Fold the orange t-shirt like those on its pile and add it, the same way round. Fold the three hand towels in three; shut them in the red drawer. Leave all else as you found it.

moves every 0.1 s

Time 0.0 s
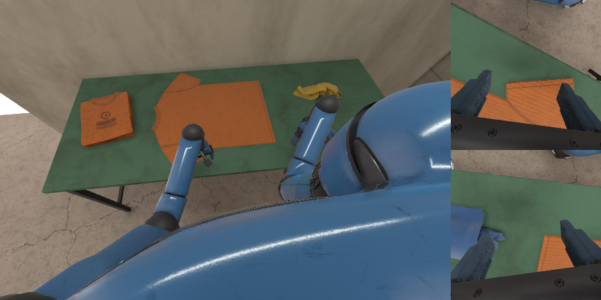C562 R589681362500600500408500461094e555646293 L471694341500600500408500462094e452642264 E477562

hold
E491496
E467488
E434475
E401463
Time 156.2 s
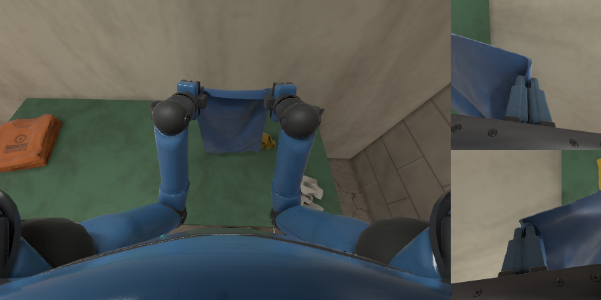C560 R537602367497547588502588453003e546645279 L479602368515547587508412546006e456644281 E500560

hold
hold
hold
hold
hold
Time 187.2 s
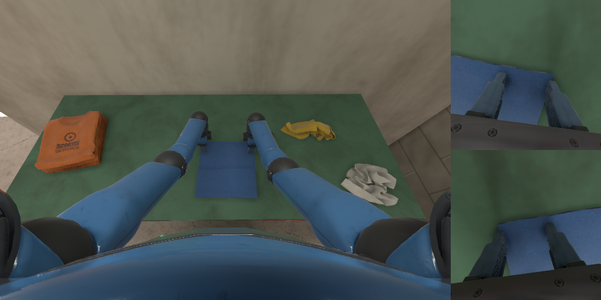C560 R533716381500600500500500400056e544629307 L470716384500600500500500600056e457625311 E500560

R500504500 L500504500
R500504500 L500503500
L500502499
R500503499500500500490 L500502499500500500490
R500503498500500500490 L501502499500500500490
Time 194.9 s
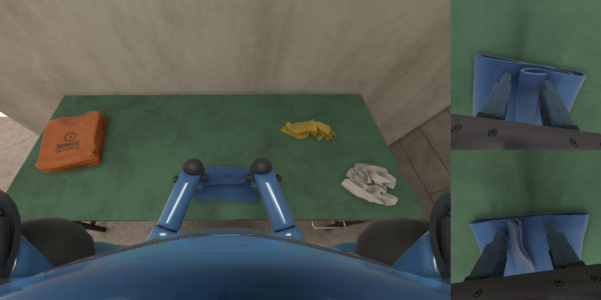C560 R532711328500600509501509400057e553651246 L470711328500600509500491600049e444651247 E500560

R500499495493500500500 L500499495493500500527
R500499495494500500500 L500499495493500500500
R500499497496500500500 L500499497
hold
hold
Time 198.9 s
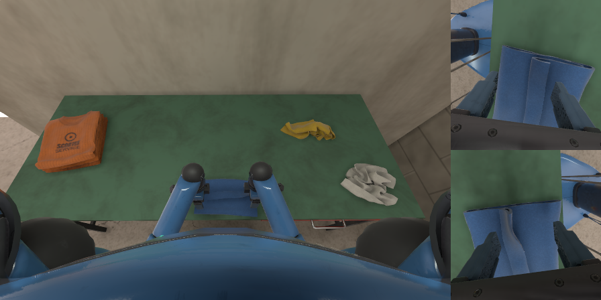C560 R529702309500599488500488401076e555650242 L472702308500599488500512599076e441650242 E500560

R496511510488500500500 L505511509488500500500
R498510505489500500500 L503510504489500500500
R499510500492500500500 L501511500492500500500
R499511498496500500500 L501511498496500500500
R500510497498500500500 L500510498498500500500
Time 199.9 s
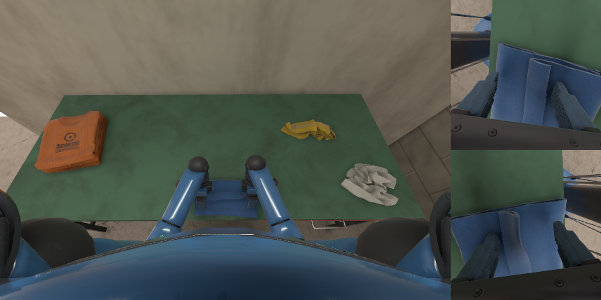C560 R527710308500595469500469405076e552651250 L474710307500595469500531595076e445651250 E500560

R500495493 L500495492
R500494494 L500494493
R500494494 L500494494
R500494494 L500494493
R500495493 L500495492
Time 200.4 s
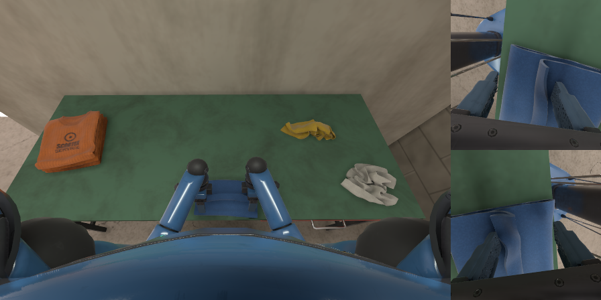C560 R527707305500595469500469405076e553651247 L474707303500595469500531595076e444651247 E500560

R500495492 L500495492
R500496491 L500496492
R500496492 L500497492
R500497492 L501498492
R500499491 L501498493
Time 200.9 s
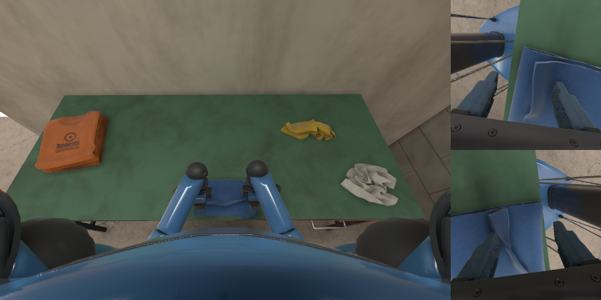C560 R527705301500595469500469405076e554650243 L474705299500595469500531595076e442650243 E500560

R500500490 L500499492
R500500490 L500500490
R500501489 L500501489
R500501488 L500501489
R500500487501500500500 L500500488501500500500
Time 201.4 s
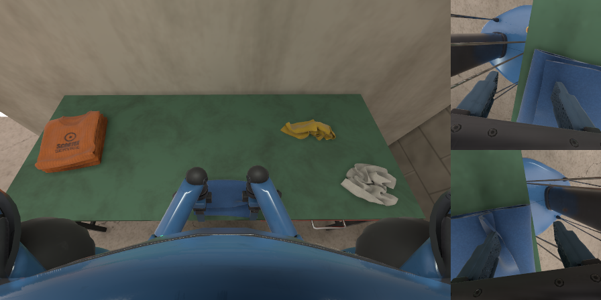C560 R527705295500595469500469405076e557650238 L474705294500595469500531595076e440650239 E500560

R500499487502500500500 L500499488502500500500
R500499489502500500500 L500499489502500500500
R501498491503500500500 L500498492503500500500
R500494494506500500500 L500494496506500500500
R500489498510500500500 L500489499509500500500
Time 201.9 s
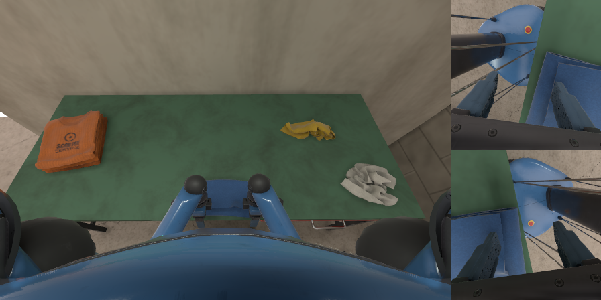C560 R527704289500597475500475403076e561648231 L474704289500597476500524597076e436649233 E500560

R500483500511500500500 L500483500511500500500
R500480501510500500500 L500480500511500500500
R500486501507500500500 L500487499507500500500
L500496500
hold
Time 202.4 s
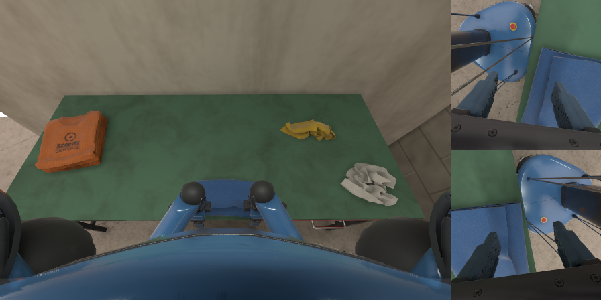C560 R527697290500600490500490400076e565647226 L474697289500600490500510600076e431647228 E500560

hold
hold
R500500499
L500499499
R500500498
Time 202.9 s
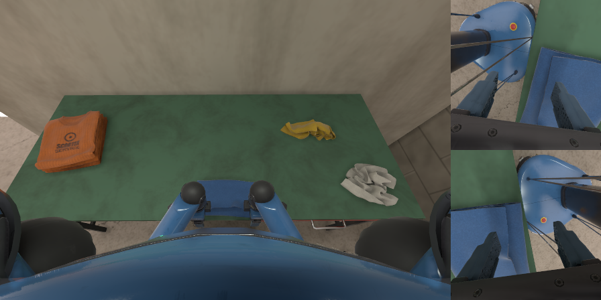C560 R527697289500599490500490401076e565647225 L474697289500599490500510599076e431647228 E500560

hold
hold
hold
B501498500
B503490499
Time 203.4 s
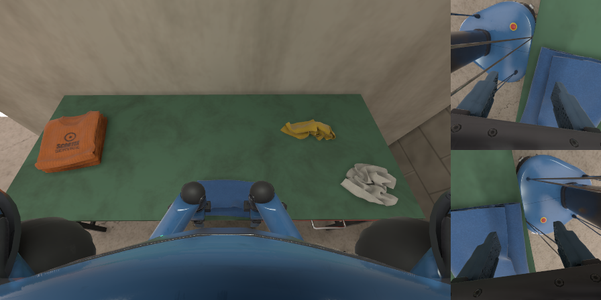C560 R528697289500599490500490401076e566647225 L474697289500599490500510599076e431647228 E500560

B506479498
B510468496
B513459495
R505501502 B516451494
B518445494
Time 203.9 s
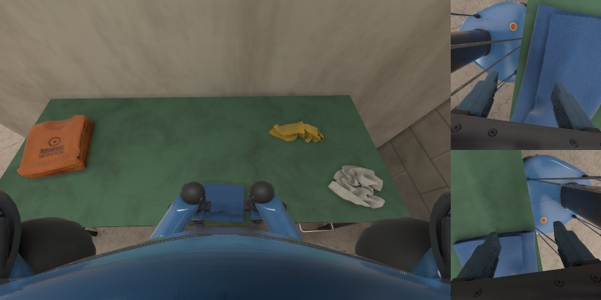C560 R528697289500599490500490401076e566647225 L474697289500599490500510599076e431647228 E500560

B519441493
B519439493
B519439493
B518440493
B517443493
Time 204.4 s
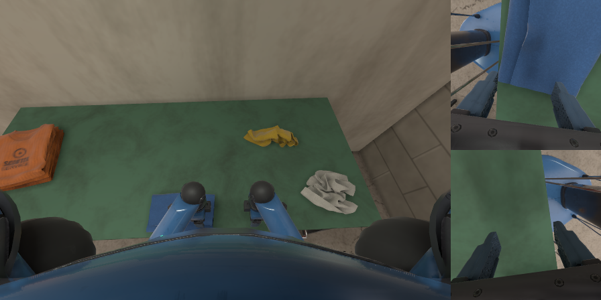C560 R527697289500599490500490401076e565647225 L474697289500599490500510599076e431647228 E500560

B516449494
B514457495
B511466496
B507476497
B504487498
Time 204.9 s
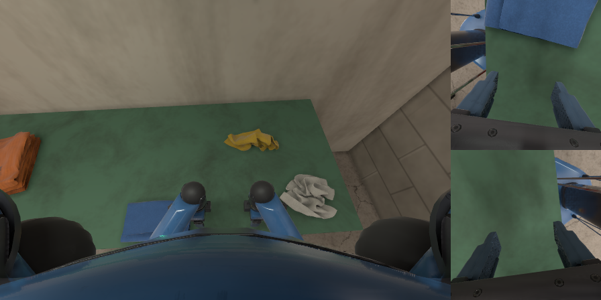C560 R527697289500599489500489401076e565646225 L473697288499599490500510599076e430647228 E500560

hold
hold
hold
hold
hold
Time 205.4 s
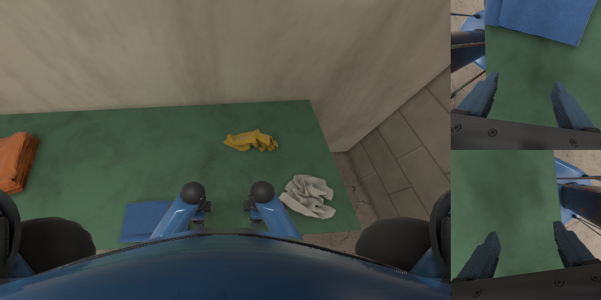C560 R528697289500599490500490401076e566647225 L474697289500599490500510599076e432647228 E500560

hold
hold
hold
hold
R504493521504503499500 L504494519504496501500
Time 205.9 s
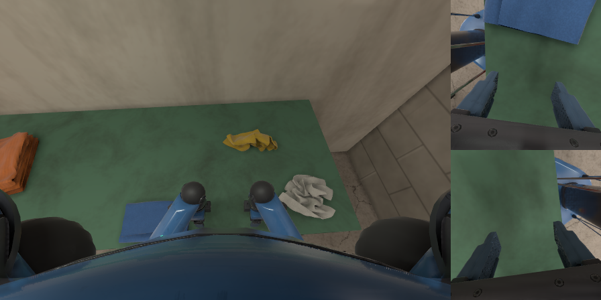C560 R528697289500599490500490401076e565647225 L474697289500599490500510599076e431647228 E500560

R510487543508505499495 L510487538509493502494
R513485552510506499500 L512484546510491502500
R513486551510506498500 L512485546510491502500
R511485549510506498500 L511485544511491502500
R510484548511506499492 L511485541511491503495
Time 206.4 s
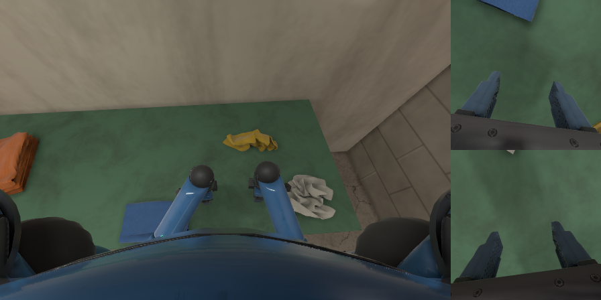C560 R533690314502600506490506401071e556650236 L480689311497600508484492598070e439650241 E500560

R510483547511506499500 L510484540511491503500
R509483547510506498500 L511484541511492502500
R509484547510506498500 L511484540511492502500
R508484547510507498494 L511484539511491502495
R507484546510507498500 L511484539511491502500
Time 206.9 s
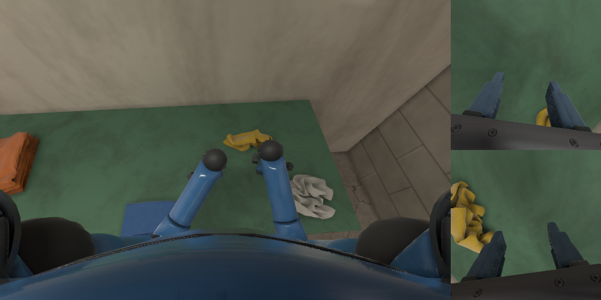C560 R539681340507597524478525406060e552651252 L486681334489596526469471591060e449650256 E500560

R506484544509506499500 L510483538509491502500
R506483543504506500500 L510483536504490500500
R505483544498507502500 L510483535498489497500
R505483544495508503500 L510483536495488495500
R505483544494508503496 L510484536495488495496
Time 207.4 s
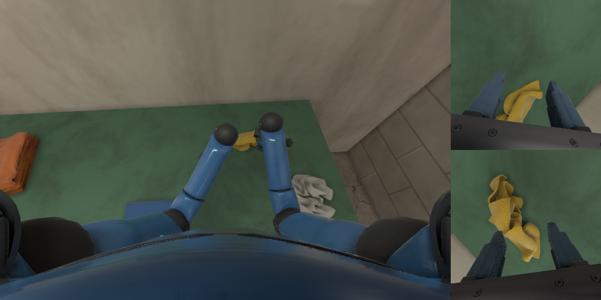C560 R542672365509596526466528410060e548646277 L492672354485595527451469581060e461646275 E500560

R505483543495507503500 L510483535495488496500
R504482542495507503500 L510482533495488495500
R504482540494508502500 L510482532495489495500
R503482540495508502500 L510482531495489495500
R503482540495507503500 L510482531495488495500
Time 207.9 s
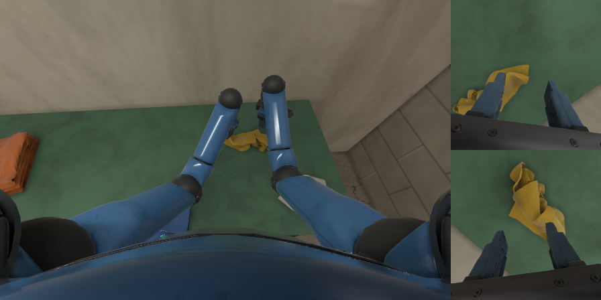C560 R545663388507599514452516414056e547631305 L497663372489598514431482570056e469633297 E500560

R503482540495507503496 L509482531495488496496
R502481540495508503500 L509482530495488496500
R501483536495507503500 L509483527496489495500
R500489521497504502500 L506489516498493497500
R500495506
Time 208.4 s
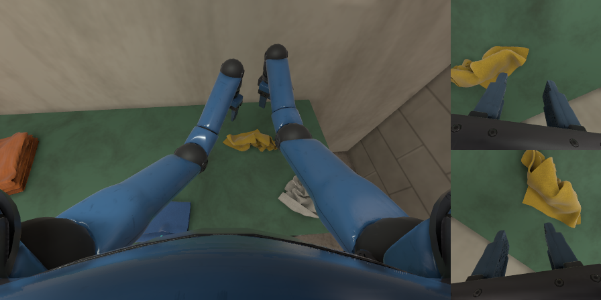C560 R546654406503600504441505419052e548609325 L502654386494600504418493556052e474617313 E500560

hold
hold
hold
hold
R500501501 L500501502
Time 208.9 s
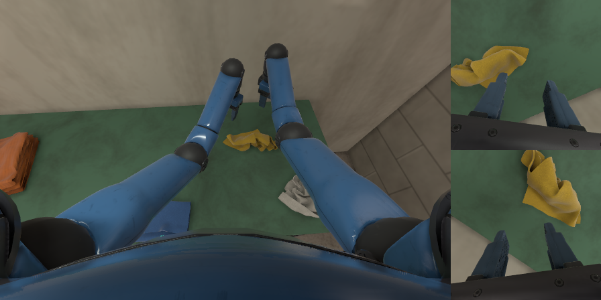C560 R546654407503600504441505419052e548609326 L502654387494600504417493556052e474617314 E500560

R500501502
hold
hold
L500499499
hold
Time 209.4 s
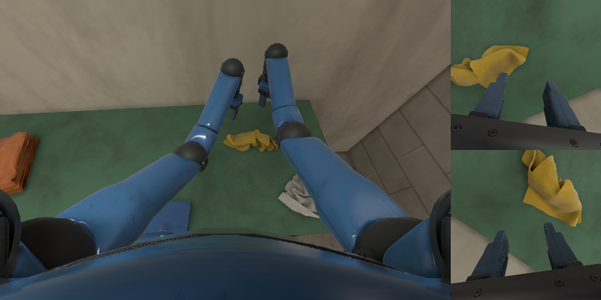C560 R546654407503600504441505419052e548608326 L502654387494600504418493556052e474617314 E500560

R500501499 L500501500
R500506500e500506500 L500506500e500505501
R500512500e500513500 L500512500e500512501
R500517500e500519500 L500517500e500518501
R500521500e500521500 L500521500e500521500
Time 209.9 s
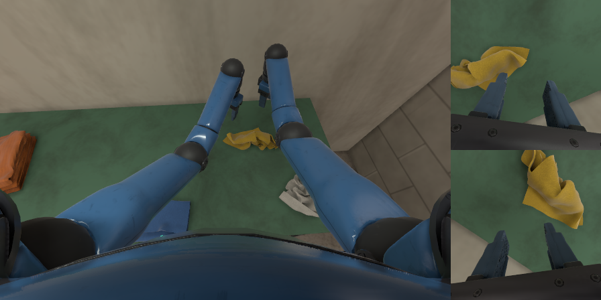C560 R546654407503600504441505419052e548608326 L502654387494600504418493556052e474617314 E500560

R500526500e500522499 L500526499e499522499
R500524500e500521499 L500524499e499521500
R500520500e500520500 L500520500e500520501
R500519500e500521500 L500519500e500520501
R500520499e500521500 L500520500e500520501
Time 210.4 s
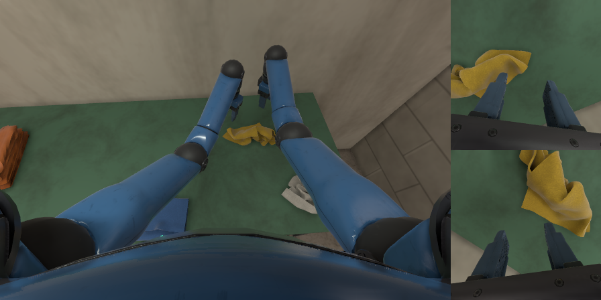C560 R546656407503600504441505419052e548610325 L502656387494600504418493556052e474618314 E500560

R500520499e500521500 L500520500e500520500
R499520500e500520500 L500520500e500520500
R499520500e500520500 L500520499e499520500
R500519500e500520500 L500519499e500520500
R500519499e500520500 L500520500e500520501
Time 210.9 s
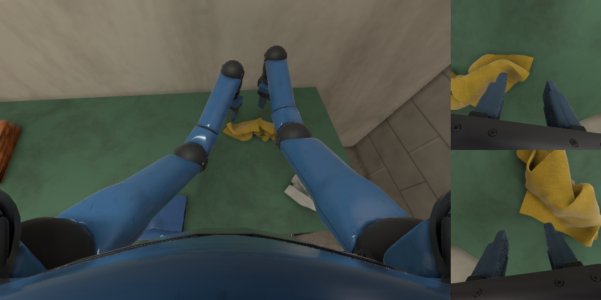C560 R546656407503600504441505419052e548609325 L502656387494600504418493556052e474617314 E500560

R500519499e500520500 L500520500e500520501
R500519500e500520500 L500519500e500520501
R500519500e500520500 L500519499e500520501
R500517500e500520500 L500517499e500519501
R500512500e500518501 L500512500e500517502
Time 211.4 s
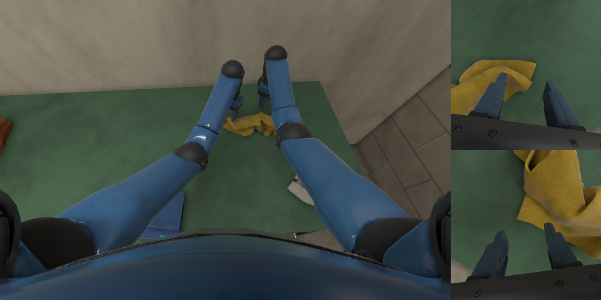C560 R546656407503600504441505419052e548609325 L502656387494600504418493556052e474617314 E500560

R500505500 L500505500
hold
hold
hold
hold
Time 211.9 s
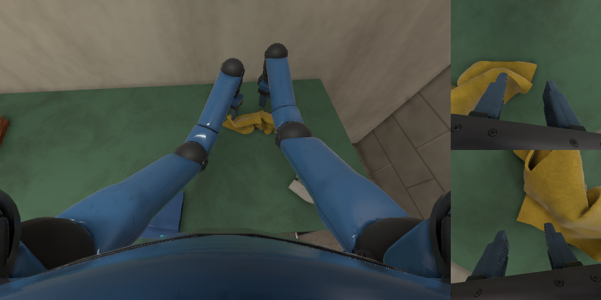C560 R546654407503600504441505419052e548608326 L502654387494600505418493556052e474617314 E500560

R498507500499503500500 L499507501498501497500
R495513500498505501500 L498513502496501495496
R494516500498506502500 L498515503496501495500
R494515500499506502500 L499515503497502495500
R495514501499506501500 L499515503497502495500
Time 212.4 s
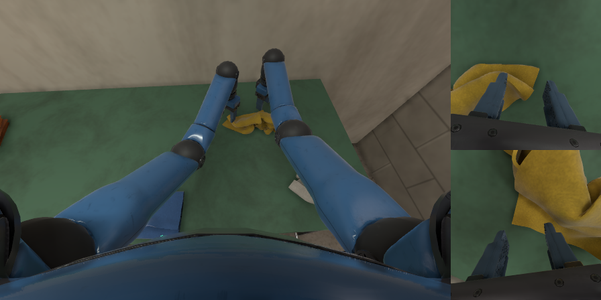C560 R543660407501600501434502425052e548607326 L501661388501600499419502558049e471616316 E500560

R495514500498506501500 L499514503497501495500
R496515499499504501500 L500514502498501497500
R497516499 L500516501
R498516498 L501516501
R498515498 L501515501
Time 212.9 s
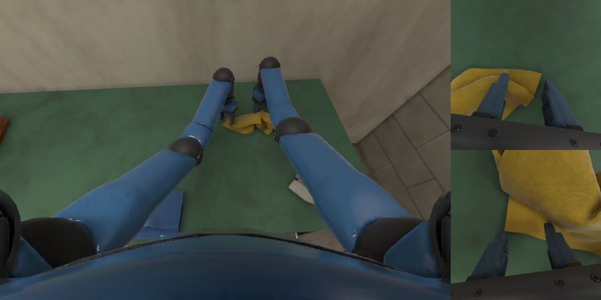C560 R541668407500600500430500429052e547605327 L501668389506600495420507559048e470615317 E500560

R498515498 L501515501
R498514498 L501515501
R499511498 L501511500
R500507500 L501506500
R500505500 L500505499
